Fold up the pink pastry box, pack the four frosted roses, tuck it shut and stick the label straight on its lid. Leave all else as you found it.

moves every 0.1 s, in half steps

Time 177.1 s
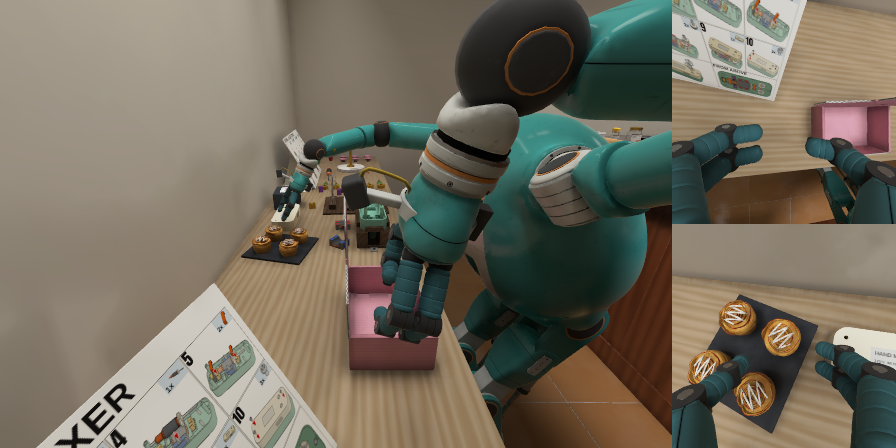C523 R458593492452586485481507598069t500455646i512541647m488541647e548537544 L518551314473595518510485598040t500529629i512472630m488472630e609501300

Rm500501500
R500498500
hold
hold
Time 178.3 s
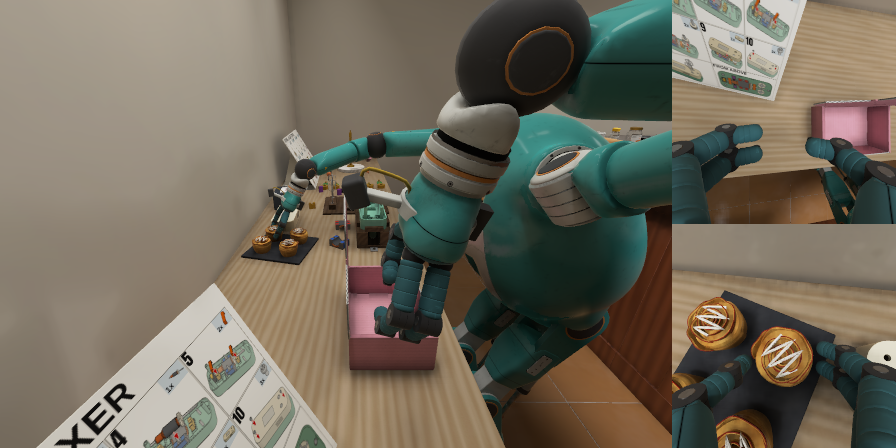C523 R450609488452586485481507598069t500457646i512542647m488542647e542546536 L518551314473595518510485598040t500529629i512472630m488472630e609501300

R489520497
hold
hold
R500508500498500499500m500502501
hold
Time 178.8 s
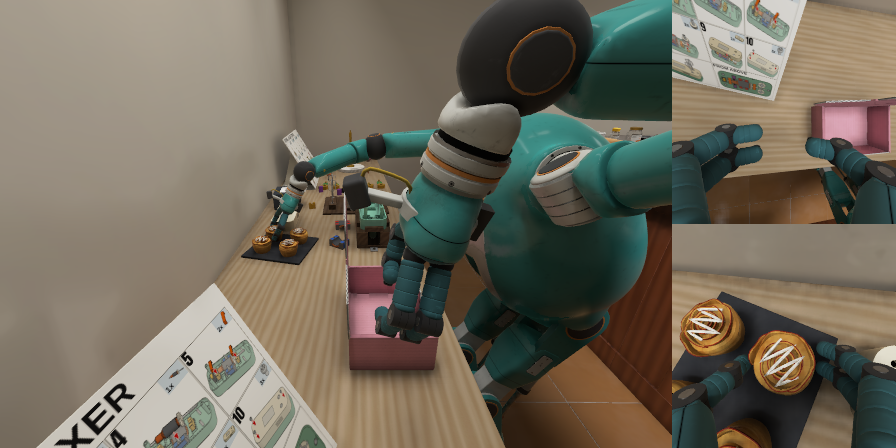C523 R449609488452586485482507598069t500456646i512542647m488542646e541547534 L519551314473595518510485598040t500529629i512472630m488472630e609501300

hold
R500504500
R500500500
R500498500m500503501
hold
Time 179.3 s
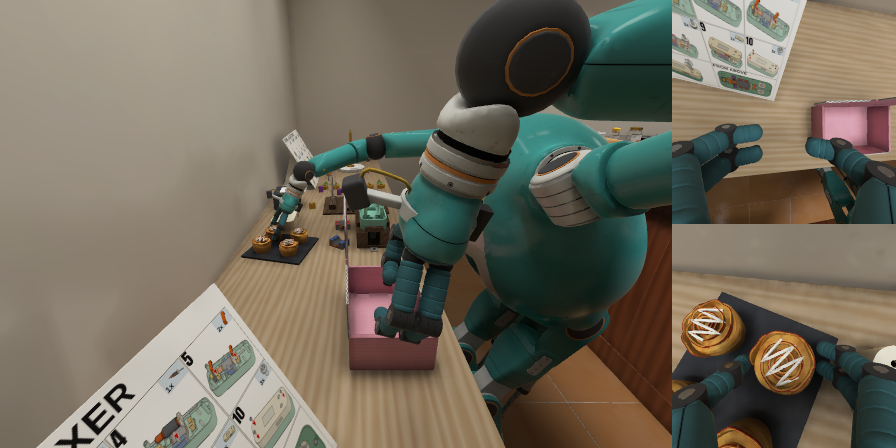C523 R449609488452586485482507598069t500456646i512542647m488543647e541547534 L518551314473595518510484598040t500529629i512472630m488472630e609501300

hold
hold
Rt500509500i500493500m500501500
Rm500492500
Rt500509500i500493500
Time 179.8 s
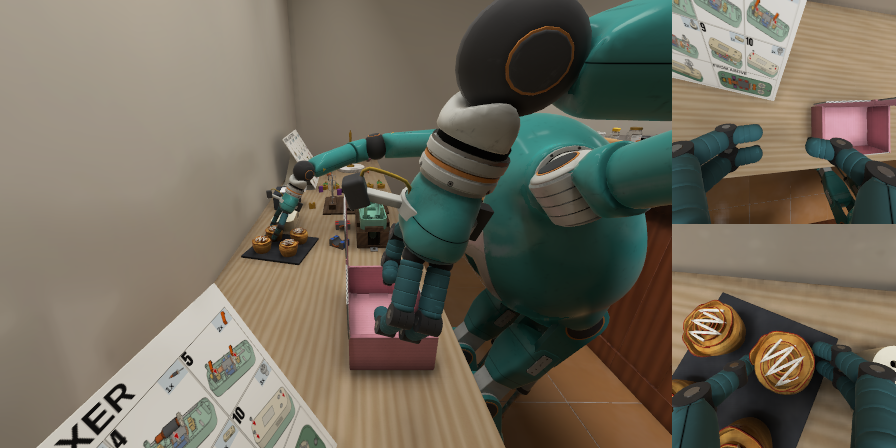C523 R449609488452586484481508598058t500464646i512537647m488541647e541547534 L518551314473595518510485598040t500529629i512472630m488472630e609501300

Rt500505500i500494500
Ri500495500
hold
hold
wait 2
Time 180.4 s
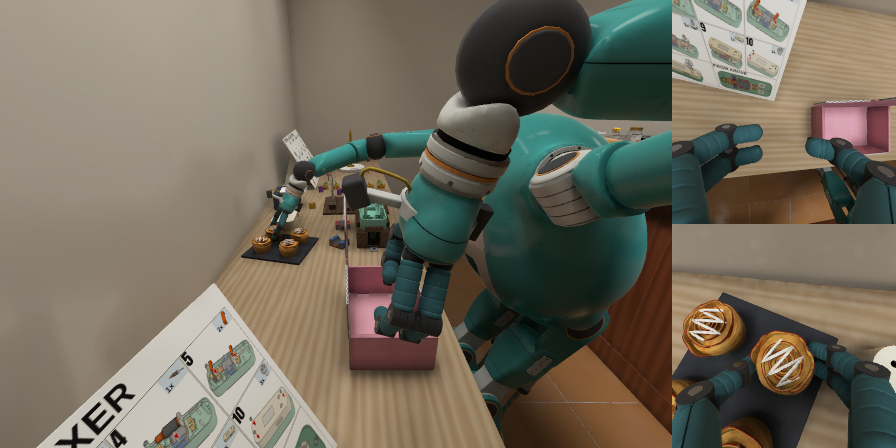C523 R449609488452586484481508598051t500466646i512533647m488536647e541547534 L518551314473595518510485598040t500529629i512472630m488472630e609501300

R504472501
R509440502
R513412503
R520404499
